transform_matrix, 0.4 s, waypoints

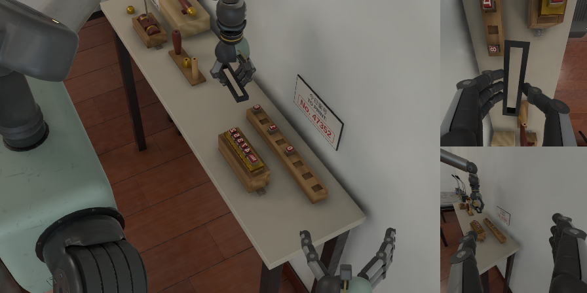R 493 -275 1142, 63 77 -7, 77 -61 20, 126, tips 0 -75 145, 23 74 147, 0 74 147, -23 74 147. L 598 364 961, 2 1 -100, -100 9 -2, 28, tips 0 22 143, 23 -23 146, 0 -23 146, -23 -23 146. Base. Camera 82 -602 1989, 28 57 -77, 89 -45 -1
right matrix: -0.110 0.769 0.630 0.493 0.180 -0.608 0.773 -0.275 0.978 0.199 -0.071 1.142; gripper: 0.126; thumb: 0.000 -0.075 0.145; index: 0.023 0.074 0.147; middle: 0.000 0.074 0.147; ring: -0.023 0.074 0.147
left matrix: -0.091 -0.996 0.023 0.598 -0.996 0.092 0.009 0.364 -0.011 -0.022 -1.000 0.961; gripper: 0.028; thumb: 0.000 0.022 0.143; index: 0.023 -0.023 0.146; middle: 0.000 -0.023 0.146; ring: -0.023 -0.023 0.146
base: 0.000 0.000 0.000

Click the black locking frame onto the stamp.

right matrix: -0.112 0.768 0.631 0.493 0.180 -0.608 0.773 -0.276 0.977 0.200 -0.071 1.142
left matrix: 0.018 -1.000 0.016 0.549 -1.000 -0.018 0.006 0.223 -0.006 -0.016 -1.000 0.960; gripper: 0.013; thumb: 0.000 -0.018 0.118; index: 0.023 0.003 0.136; middle: 0.000 0.003 0.136; ring: -0.023 0.003 0.136
